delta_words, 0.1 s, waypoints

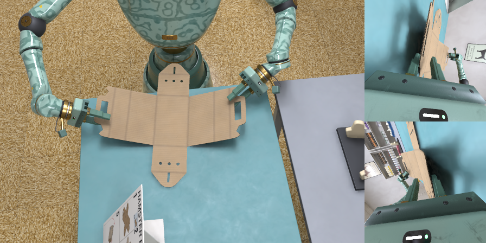R -320 1389 924, 90 43 -3, -43 90 2, 33. L 132 1395 1001, -76 45 -47, -53 -85 3, 28. Base. Camera 2285, -3 84 55, 100 4 0

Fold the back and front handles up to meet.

R up 1 tipleft 3 close 5 L left 2 up 6 tipaway 0 B500500500
